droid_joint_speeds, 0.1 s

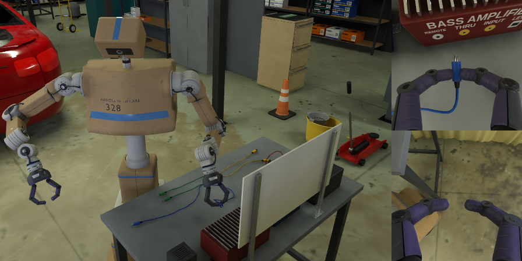R joints 7 62 -23 114 -49 -19 153, 382 -312 101, 47 39 -79, 64 -77 0, 22, tips 0 -19 130, 0 19 131. L joints -13 26 -1 119 -9 -76 145, 365 409 67, 50 27 -82, 52 -85 3, 7, tips 0 12 130, 0 -12 131. Torso joints 631. Base. Camera 1506 316 1054, -88 -1 -48, 0 100 -1

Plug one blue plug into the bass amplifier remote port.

[-0.01, 0.01, 0.00, 0.01, 0.01, 0.00, 0.00, 0.83, 0.000, 0.000, 0.000, 0.000, 0.000, 0.000, 0.14, 0.11, -0.22, -0.43, 0.21, 0.08, 0.12, 1.00, 0.000, 0.000, 0.000, 0.000, 0.000, 0.000, 0.000, 0.000, 0.000, 0.00]
